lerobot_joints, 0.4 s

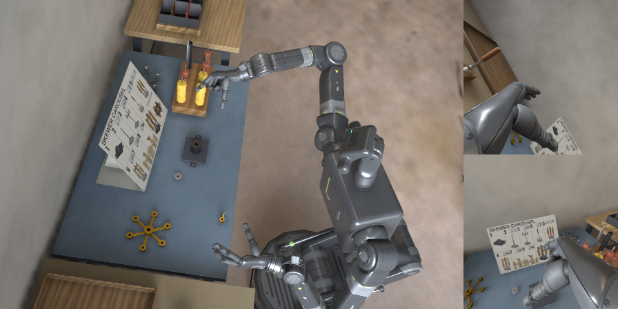R joints 44 115 -20 115 91 -49 88, 465 -447 324, 51 43 -74, 64 -76 0, 72, tips 15 -12 123, 16 105 124, 6 44 74, -10 40 66, -22 39 60. L joints 25 21 -15 139 14 -47 111, 489 91 284, 46 -87 18, -88 -47 -1, 96, tips 15 12 123, 21 -106 124, 4 -106 125, -13 -107 122, -28 -104 102. Torso joints 185. Base. Camera 770 693 1626, -21 -55 -81, -97 20 11
{"right_j1.pos": 44.5, "right_j2.pos": 114.6, "right_j3.pos": -19.6, "right_j4.pos": 115.4, "right_j5.pos": 90.6, "right_j6.pos": -48.8, "right_j7.pos": 88.4, "right_grip.pos": 75, "right_thumb_x.pos": 15.1, "right_thumb_y.pos": -12.3, "right_thumb_z.pos": 123.0, "right_index_x.pos": 15.6, "right_index_y.pos": 105.5, "right_index_z.pos": 123.8, "right_middle_x.pos": 5.9, "right_middle_y.pos": 43.9, "right_middle_z.pos": 73.9, "right_ring_x.pos": -10.3, "right_ring_y.pos": 39.7, "right_ring_z.pos": 66.4, "right_little_x.pos": -21.7, "right_little_y.pos": 38.7, "right_little_z.pos": 59.8, "left_j1.pos": 25.0, "left_j2.pos": 20.5, "left_j3.pos": -15.0, "left_j4.pos": 138.8, "left_j5.pos": 13.7, "left_j6.pos": -46.8, "left_j7.pos": 111.5, "left_grip.pos": 100, "left_thumb_x.pos": 15.0, "left_thumb_y.pos": 11.9, "left_thumb_z.pos": 123.1, "left_index_x.pos": 21.1, "left_index_y.pos": -105.6, "left_index_z.pos": 124.2, "left_middle_x.pos": 4.0, "left_middle_y.pos": -106.2, "left_middle_z.pos": 125.3, "left_ring_x.pos": -12.6, "left_ring_y.pos": -106.9, "left_ring_z.pos": 121.5, "left_little_x.pos": -28.2, "left_little_y.pos": -104.4, "left_little_z.pos": 102.2, "t1.pos": 184.7, "forward.pos": 0.0, "left.pos": 0.0, "turn_left.pos": 0.0}

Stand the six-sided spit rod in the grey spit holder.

{"right_j1.pos": 44.5, "right_j2.pos": 114.6, "right_j3.pos": -19.8, "right_j4.pos": 115.5, "right_j5.pos": 90.5, "right_j6.pos": -48.7, "right_j7.pos": 88.3, "right_grip.pos": 75, "right_thumb_x.pos": 14.9, "right_thumb_y.pos": -12.0, "right_thumb_z.pos": 123.1, "right_index_x.pos": 15.8, "right_index_y.pos": 105.6, "right_index_z.pos": 124.2, "right_middle_x.pos": 6.0, "right_middle_y.pos": 43.9, "right_middle_z.pos": 73.8, "right_ring_x.pos": -10.4, "right_ring_y.pos": 39.9, "right_ring_z.pos": 67.0, "right_little_x.pos": -21.0, "right_little_y.pos": 38.8, "right_little_z.pos": 59.3, "left_j1.pos": 25.1, "left_j2.pos": 20.4, "left_j3.pos": -15.1, "left_j4.pos": 138.7, "left_j5.pos": 13.5, "left_j6.pos": -46.9, "left_j7.pos": 111.4, "left_grip.pos": 100, "left_thumb_x.pos": 15.0, "left_thumb_y.pos": 11.9, "left_thumb_z.pos": 123.1, "left_index_x.pos": 21.1, "left_index_y.pos": -105.6, "left_index_z.pos": 124.2, "left_middle_x.pos": 4.0, "left_middle_y.pos": -106.2, "left_middle_z.pos": 125.3, "left_ring_x.pos": -12.6, "left_ring_y.pos": -106.9, "left_ring_z.pos": 121.5, "left_little_x.pos": -28.2, "left_little_y.pos": -104.4, "left_little_z.pos": 102.2, "t1.pos": 184.7, "forward.pos": -7.8, "left.pos": -90.9, "turn_left.pos": 7.0}
